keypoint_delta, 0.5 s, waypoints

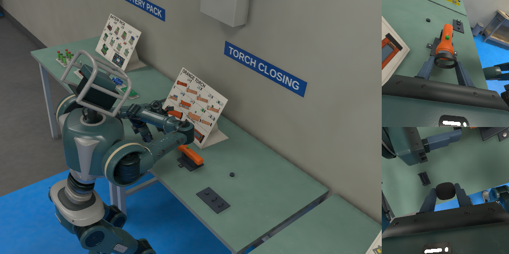R -159 1235 1651, 24 92 31, 47 17 -87, 44. L -14 1264 1688, 53 42 -74, -79 -8 -61, 52. Base. Camera 1339, 3 58 82, 100 -5 0

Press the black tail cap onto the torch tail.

R577435455479485519441505538 L508514490510502507490499492 B500500500
